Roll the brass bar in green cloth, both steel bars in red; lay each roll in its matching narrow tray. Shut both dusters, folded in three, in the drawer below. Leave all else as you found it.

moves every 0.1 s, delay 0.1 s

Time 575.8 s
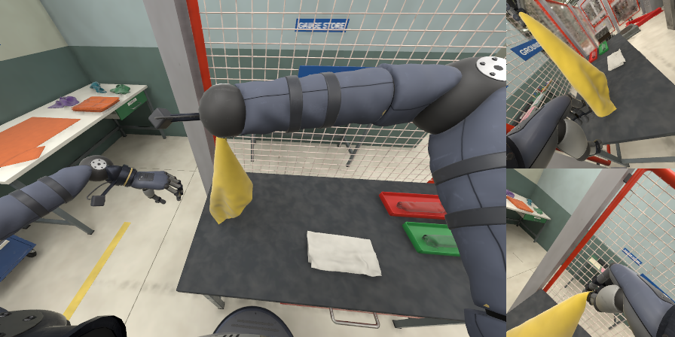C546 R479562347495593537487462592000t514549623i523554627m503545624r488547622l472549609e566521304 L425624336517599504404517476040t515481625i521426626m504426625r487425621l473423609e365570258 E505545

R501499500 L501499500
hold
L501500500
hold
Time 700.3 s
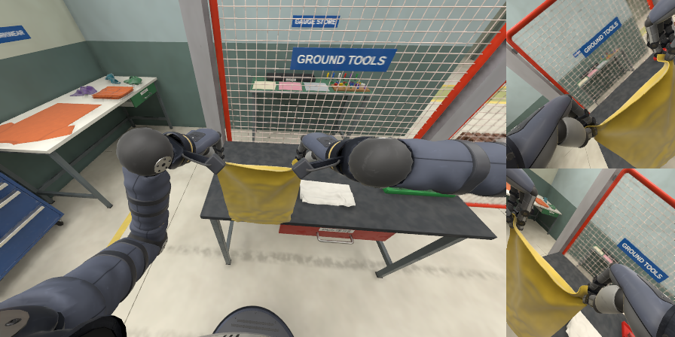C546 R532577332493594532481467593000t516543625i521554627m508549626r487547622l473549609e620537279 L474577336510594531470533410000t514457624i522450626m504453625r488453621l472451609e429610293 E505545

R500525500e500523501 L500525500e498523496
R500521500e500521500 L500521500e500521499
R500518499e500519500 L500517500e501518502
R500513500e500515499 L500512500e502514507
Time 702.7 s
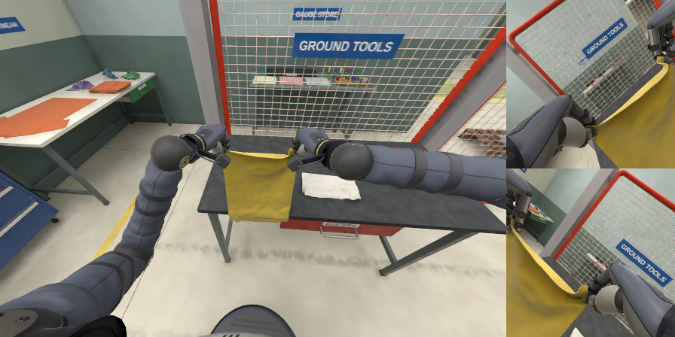C546 R533584354491587548483451586000t516543625i521554627m508549626r487547622l473549609e618548282 L476585358515588546471548417000t514457624i522450626m504453625r488453621l472451609e421615285 E505545

R502515519505500501500e497512503 L502516519506500498500e499505491
R502515519505500501500e496512504 L501516519506499498500e500508488
R501516519506500501500e496515504 L500516518506500497500e502508487
R501517518506500501500e495516504 L500516518505500498500
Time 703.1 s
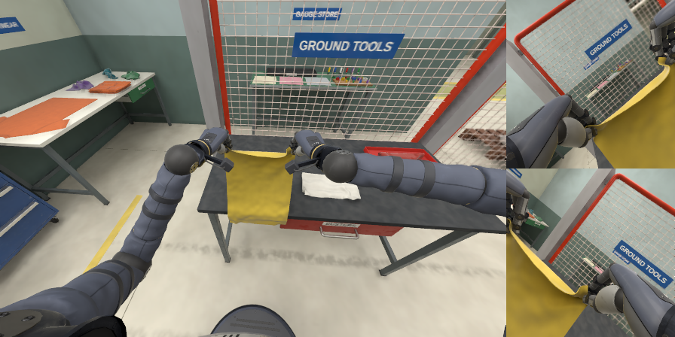C546 R534591364489583554484444582000t516543625i521554627m508549626r487547622l473549609e617554283 L476591367518583553473556421000t514457624i522450625m504453625r488453621l472451609e420619280 E505545

R501517518506500501500 L501517518505500498500
R502517519505500501500 L502518518505500498500
R502517518505500501500 L501517519506500498500
R501517518506500501500 L501517518506500498500
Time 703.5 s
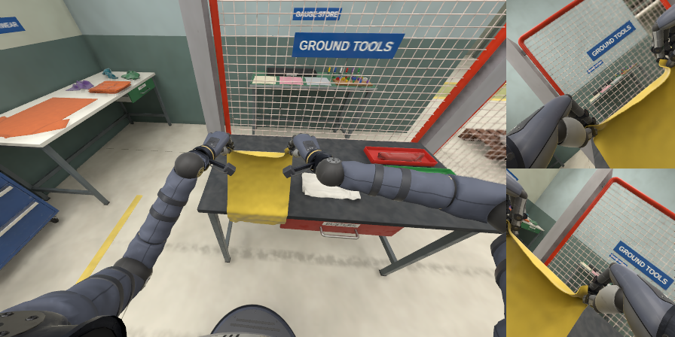C546 R534600373488578562484437576000t516543625i521554627m508549626r487547622l473549609e614563285 L477600377521577560475563427000t514457624i522450625m504453625r488453621l472451609e422622276 E505545

R501517518506500501500 L501518518505500498500
R501517518505500501500 L501517518505500498500
R502517518505500502500e491514504 L501517518505500498500
R501517518505500502500e489517504 L501518517505499498500
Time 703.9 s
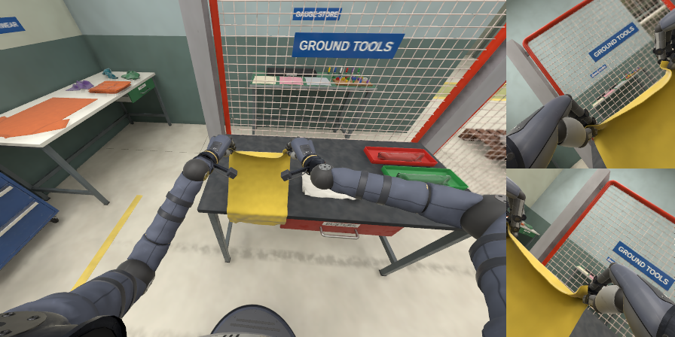C546 R535606381487573567485432572000t516543625i521554627m508549626r487547622l473549609e611570286 L478606384522573565476568431000t514457624i522451625m504453625r488453621l472451609e423623275 E505545

R501518517505500501500e489519503 L500518517505499498500
R502518517505500501500e488519503 L501517518505500499500
R502517518505500501500e487518503 L501516519505500499500
R501517518505500501500e486518503 L501517518504500498500
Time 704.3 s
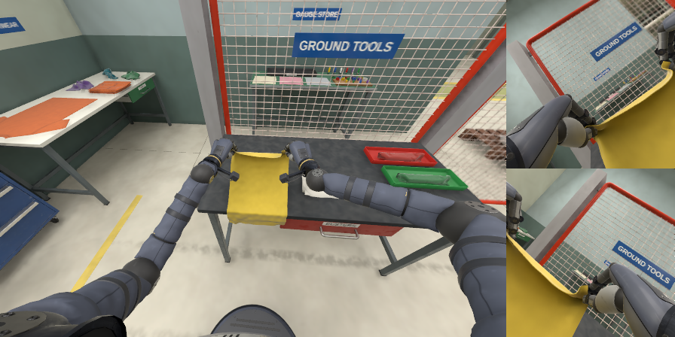C546 R536615390485567573487426566000t517543625i521554627m508549626r487547622l473549609e605579288 L478615394524567571478574437000t514457624i522451625m504453625r488453621l472451609e427623276 E505545

R501518518505500501500e484518504 L501518517504500498500
R501517518505500501500 L501518517505500499500
R501517517504500500500 L501517518504500499500
R502518517504501500500 L501518518504500498500
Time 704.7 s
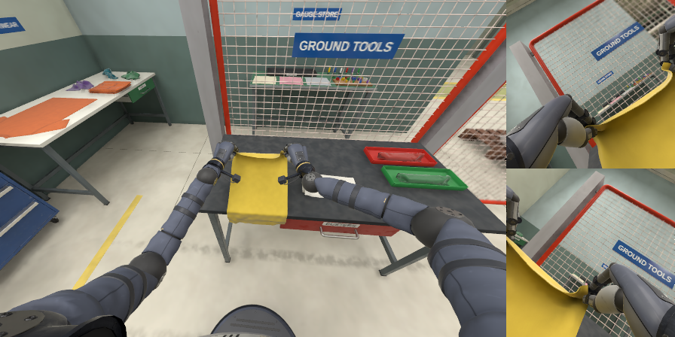C546 R536622397484562577487422561000t517543625i521554627m508549626r487547622l473549609e600585289 L478622401525562574479578441000t514457624i522451625m504453625r488453621l472451609e430623278 E505545

R501518517504501501500 L501518517504500498500
R501515514503500501500 L501515514
R500511509502500500500 L501510510502500500500
R500505504502500500500 L500505504
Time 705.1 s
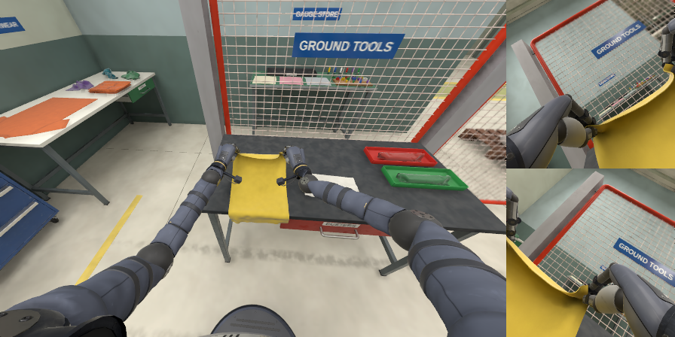C546 R536630404484558580488419557000t517543625i521554627m508549626r487547622l473549609e590592291 L479630408526558577481581445000t514457624i522451625m504453625r488453621l472451609e434620283 E505545

hold
hold
hold
hold
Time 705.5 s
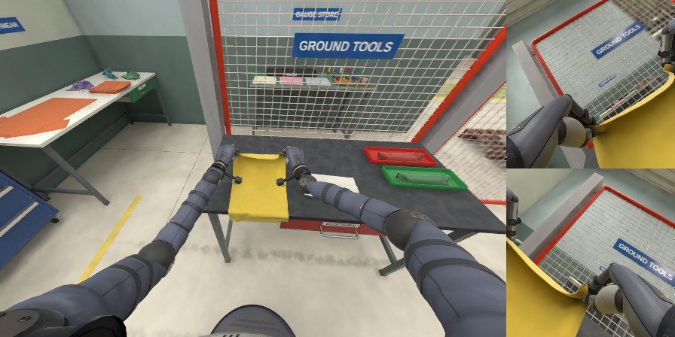C546 R536630405484558580488418556000t517543625i521554627m508549626r487547622l473549609e589592292 L479630408526558577481582446000t514457624i522451625m504453625r488453621l472451609e434620284 E505545

hold
L500500500
hold
hold
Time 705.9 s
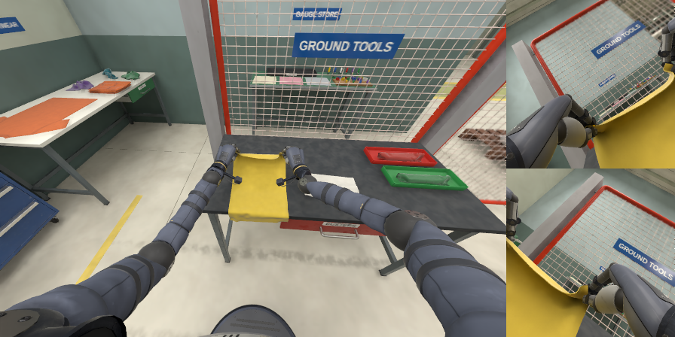C546 R536630405484558580488418556000t517543625i521554627m508549626r487547622l473549609e589592292 L479630408526558577481582446000t514457624i522451625m504453625r488453621l472451609e434620284 E505545

L500499500500500499500
hold
L500500500
hold
hold
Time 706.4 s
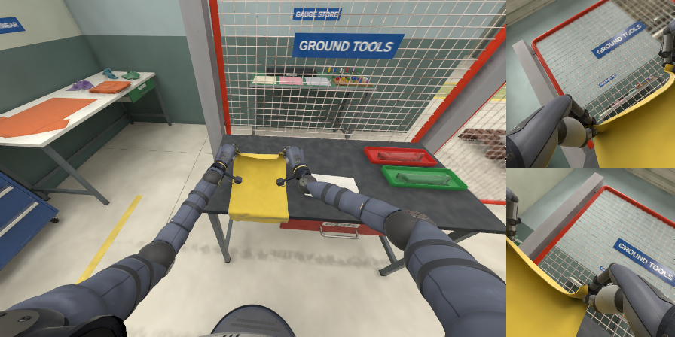C546 R536630405484558580488418556000t517543625i521554627m508549626r487547622l473549609e589592292 L479630409527558577482582445000t514457624i522451625m504453625r488453621l472451609e434620284 E505545

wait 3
R501505504 L500505503
R501511507 L500511506
R500517506 L501516506
R500520504 L501520504
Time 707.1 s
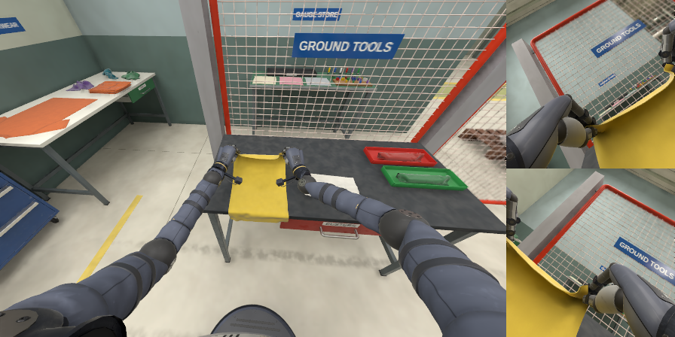C546 R537633407484558580488418556000t517543625i521554627m508549626r487547622l473549609e587593293 L479633410527558577482582446000t514457624i522451625m504453625r488453621l472451609e435619285 E505545

R500521501499500500500 L500521501499500501500
R500520498 L500521498
R500519494497501499500 L500519494498500501500
R499517491496501499500 L500517491496500501500
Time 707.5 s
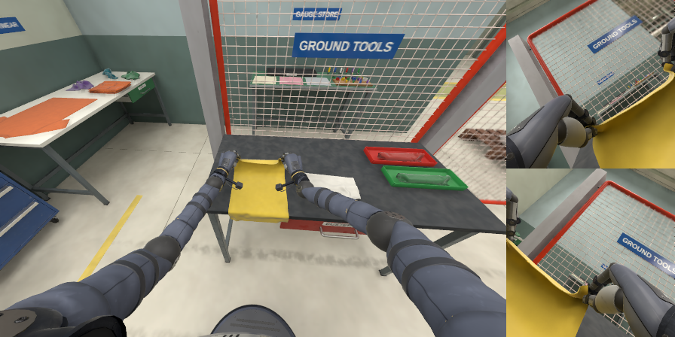C546 R537643407484559579488419558000t517543625i521554627m508549626r487547622l473549609e580596293 L479643410526559577481581444000t514457624i522451625m504453625r488453621l472451609e438618287 E505545

R499513486496500499500e509502495 L499513486495500501500
R499510481495500499500 L498510481495500502500
R499506479496500499500 L498507479496500502500
R499504479497500499500 L499504479497500501500
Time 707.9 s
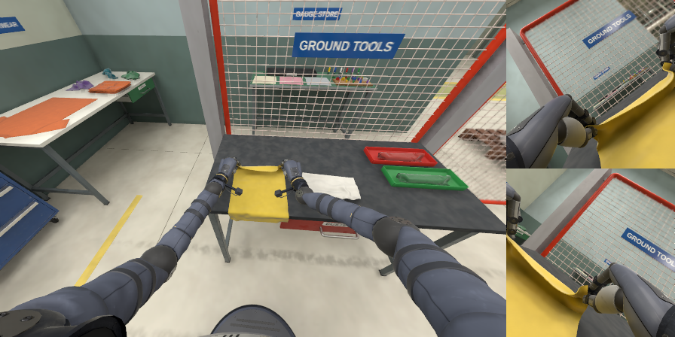C546 R536649399485565575487424564000t517543625i521554627m508549626r487547622l473549609e586598289 L478649402524565572479576438000t514457624i522451625m504453625r488453621l472451609e435623279 E505545

R499503479497500500500 L499503479498500500500
R498503478497500500500 L498503478498500500500
R498503478497500499500 L498503478497500501500
R499503479e513498492 L499503479
